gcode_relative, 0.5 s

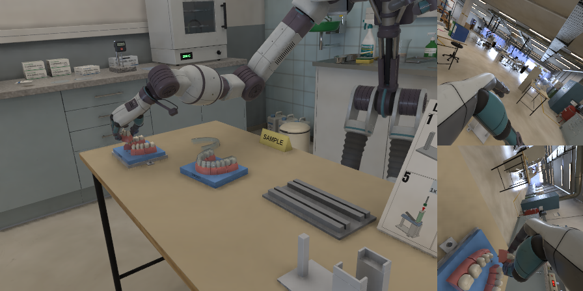R 742 -633 93, -19 -61 -77, 96 -29 0, 12, tips 22 34 153, 24 77 155, 9 55 80. L 715 221 463, 43 -81 -40, -89 -45 -5, 119, tips 21 13 152, 30 -130 154, 6 -130 154. Camera 1411 376 449, -71 -61 -34, -64 77 -6

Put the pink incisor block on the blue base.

T1 G91 G1 X3.3 Y-1.3 Z-17.0 A-0.2 B-1.1 C-2.2 S0.0
T1 M100 (middle) 0.0 -0.7 1.7
